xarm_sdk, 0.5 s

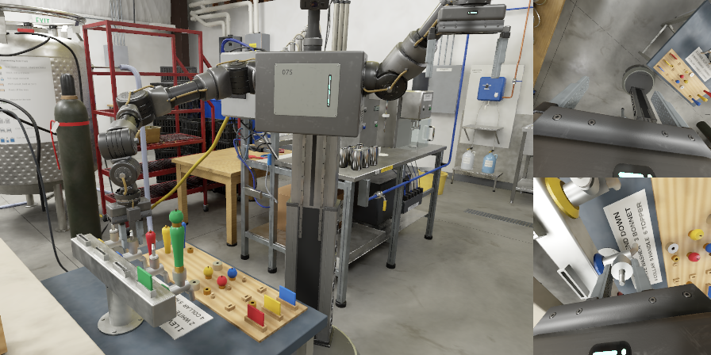R 542 -400 194, 0 0 -100, -84 54 0, 33. L 493 397 671, 0 0 -100, 0 -100 0, 110. Base. Camera 1350 267 655, -92 -30 -26, -31 95 1
right.set_servo_cartesian([541.6, -399.6, 193.7, 179.7, 0.2, -122.8])
right.set_gripper_position(254)
left.set_servo_cartesian([493.5, 397.1, 670.6, 179.9, 0.0, 0.0])
left.set_gripper_position(850)
base.move(0.0, 0.0, 0.0)

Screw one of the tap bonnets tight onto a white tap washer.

right.set_servo_cartesian([540.6, -400.4, 193.4, 179.7, 0.2, -192.7])
right.set_gripper_position(2)
left.set_servo_cartesian([493.1, 396.8, 671.0, 180.0, 0.0, 0.0])
base.move(0.1, 0.0, 0.0)
